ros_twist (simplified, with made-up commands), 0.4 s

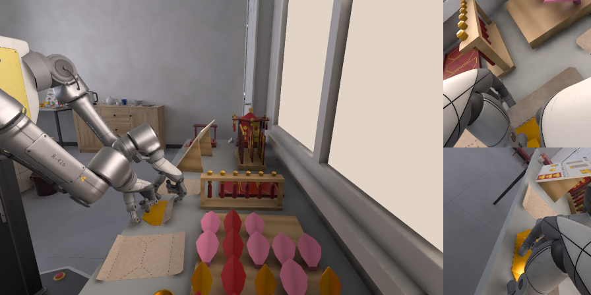R 512 157 7, 18 2 -98, -23 97 -2, 26, tips 15 21 122, 17 80 123, 7 47 80, -11 44 72. L 531 256 20, -17 -9 -98, -87 -46 19, 27, tips 15 -21 122, 17 -80 123, 7 -47 80, -11 -44 71. Base. Camera 975 -334 412, -37 89 -27, 92 38 2

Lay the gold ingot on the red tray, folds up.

right_twist: {linear: {x: 0.000, y: 0.000, z: 0.000}, angular: {x: 0.00, y: 0.00, z: 0.00}}
right_gripper: {position: 0.027}
right_thumb: {thumb_x: 0.000, thumb_y: 0.000, thumb_z: 0.000}
right_index: {index_x: 0.000, index_y: 0.000, index_z: 0.000}
right_middle: {middle_x: 0.000, middle_y: 0.000, middle_z: 0.000}
right_ring: {ring_x: 0.000, ring_y: 0.000, ring_z: 0.000}
left_twist: {linear: {x: -0.064, y: -0.033, z: 0.024}, angular: {x: -0.01, y: 0.02, z: 0.00}}
left_gripper: {position: 0.026}
left_thumb: {thumb_x: 0.000, thumb_y: 0.000, thumb_z: 0.000}
left_index: {index_x: 0.000, index_y: 0.000, index_z: 0.000}
left_middle: {middle_x: 0.000, middle_y: 0.000, middle_z: 0.000}
left_ring: {ring_x: 0.000, ring_y: 0.000, ring_z: 0.000}
cmd_vel: {linear: {x: 0.000, y: 0.000}, angular: {z: 0.000}}
